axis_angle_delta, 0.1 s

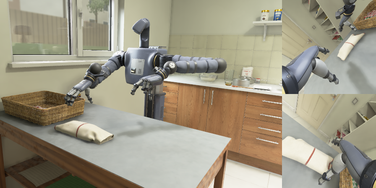R 630 47 156, 8 0 -100, 99 11 8, 96, tips 15 -26 115, 21 122 113, 4 123 114, -13 125 110, -30 121 88. L 433 310 222, 32 -12 -94, -88 33 -34, 96, tips 15 12 123, 24 -104 125, 6 -106 125, -10 -40 66, -22 -39 60. Base. Camera 1299 1011 463, -76 -62 -21, -64 77 4

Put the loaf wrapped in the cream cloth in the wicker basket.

right position: 0.7 1.9 -1.1; rotation: 0.07 0.59 -0.80 1.2; thumb: 0.0 -0.5 -0.3; index: 0.0 0.2 -0.1; middle: 0.0 0.1 0.0; ring: 0.0 0.0 0.0; little: 0.0 0.1 -0.1
left position: 0.0 0.0 0.0; rotation: -0.74 0.54 -0.40 0.1; thumb: 0.0 0.0 0.0; index: 0.0 -0.2 0.0; middle: 0.0 0.0 0.0; little: 0.1 0.0 -0.1
base: 0.0 0.0 0.0
